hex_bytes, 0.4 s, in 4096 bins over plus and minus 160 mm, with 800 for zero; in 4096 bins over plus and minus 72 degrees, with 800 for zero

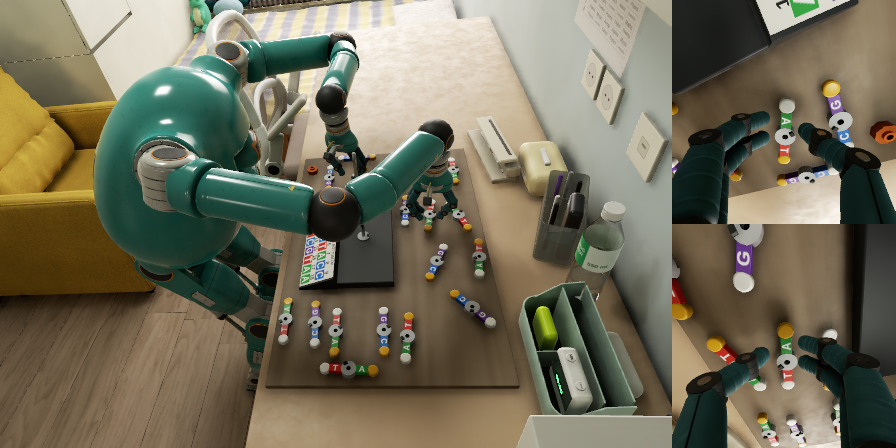R 132 773 804, -1 100 9, -97 -3 24, 29, tips 0 -24 145, 12 22 146, -12 22 146. L -62 771 990, 8 100 6, -87 4 50, 29, tips 0 24 146, 12 -23 147, -12 -23 147. Base. Camera 1588, -9 69 71, 99 13 0

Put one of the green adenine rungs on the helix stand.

82381D97A800800800C3B800800800800800800800800800800800800800800800C3C800800800800800800800800800800800800
